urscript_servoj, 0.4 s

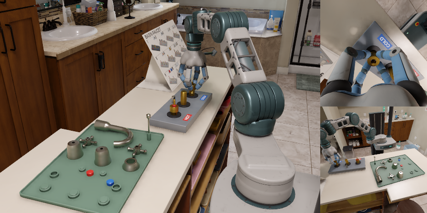R joints 73 -19 42 64 0 75 -139, 393 -553 84, 0 0 -100, 9 100 0, 27, tips 0 -24 157, 23 0 157, 0 22 156, -23 0 157. Torso joints 584. Base. Camera 83 696 589, 31 -85 -43, -94 -34 -1
servoj([1.2815, -0.3356, 0.7312, 1.1103, -0.0068, 1.3029, -2.4180])
rq_move(212)
set_thumb([0.000, -0.024, 0.157])
set_index([0.023, 0.000, 0.157])
set_middle([0.000, 0.022, 0.156])
set_ring([-0.023, 0.000, 0.157])
set_torso([0.584])
set_base([0.000, 0.000, 0.0000])

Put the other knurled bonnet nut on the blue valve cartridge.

servoj([1.2827, -0.3401, 0.7343, 1.1251, -0.0042, 1.2839, -2.4175])
rq_move(236)
set_thumb([0.000, -0.010, 0.151])
set_index([0.000, -0.001, 0.144])
set_middle([-0.001, 0.003, 0.146])
set_ring([0.000, -0.001, 0.144])
set_base([0.000, 0.000, -0.0001])
